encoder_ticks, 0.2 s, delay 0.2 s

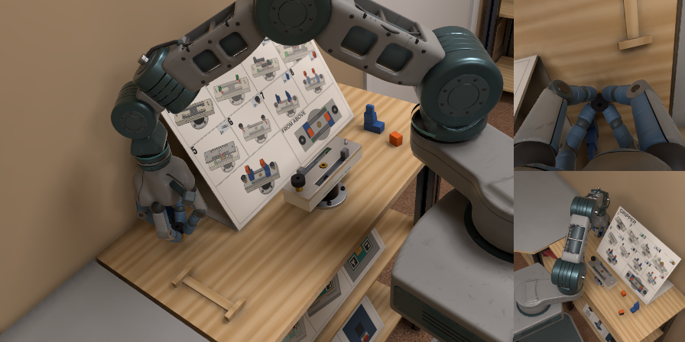R joints 17 -63 49 78 0 53 6, 545 293 39, 0 0 -100, 76 65 0, 19, tips 0 -18 157, 19 0 157, 0 20 157, -19 0 157. Torso joints 584. Base. Camera -123 581 722, 62 -46 -64, -68 -72 -14
2243,1327,2601,2935,2047,2656,2115,19,0,-18,157,19,0,157,0,20,157,-19,0,157,584,0,0,2048

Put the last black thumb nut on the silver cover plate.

2300,1245,2490,3016,2047,2685,1735,4,0,-9,153,5,0,150,0,7,151,-4,0,150,584,0,0,2048
